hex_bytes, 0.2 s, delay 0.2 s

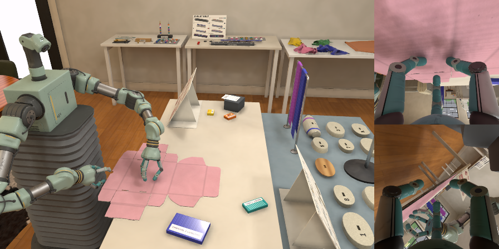R -438 925 1179, 46 49 74, 7 -86 51, 60, tips 0 -38 147, 33 19 147, -33 19 147. L -209 917 1135, -15 87 -48, 96 24 14, 46, tips 0 30 146, 27 -16 146, -28 -16 147. Base. Camera 942, -1 48 87, 100 2 0

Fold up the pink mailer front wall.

7618D97D083F7DE813A3180083B7ED7B47CE7E68477D87EE8057FE8048008008009E180080E80580580D800800800800800800800
